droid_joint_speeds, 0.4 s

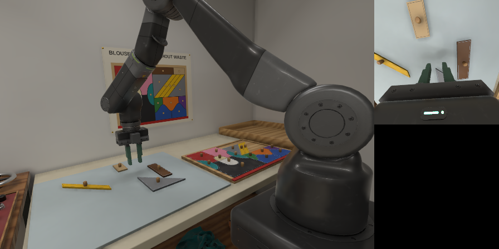R joints -25 55 74 0 51 26, 609 182 868, 0 -1 -100, -1 -100 1, 28. Torso joints 487. Base. Camera -90 387 1128, 83 -53 -18, -55 -84 -4

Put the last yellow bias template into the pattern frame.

[-0.38, 0.24, -0.53, 0.01, 0.30, 0.83, 0.75, 0.000, 0.000, 0.000, 0.000]
